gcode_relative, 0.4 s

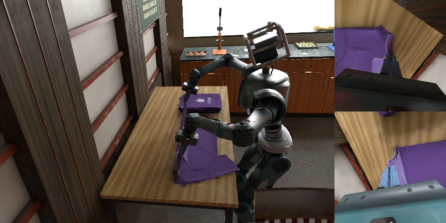R 508 -302 997, 37 0 -93, -93 -1 -37, 4. L 466 303 980, 31 0 -95, 94 14 31, 4. Base. Camera 296 1410 1811, 18 -87 -46, -98 -16 -7

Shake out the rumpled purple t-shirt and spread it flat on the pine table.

T1 G91 G1 X6.1 Y-0.6 Z-17.9 A0.1 B-1.1 C0.0 S3.7
T2 G91 G1 X6.6 Y0.0 Z-17.8 A0.0 B0.0 C0.0 S0.0
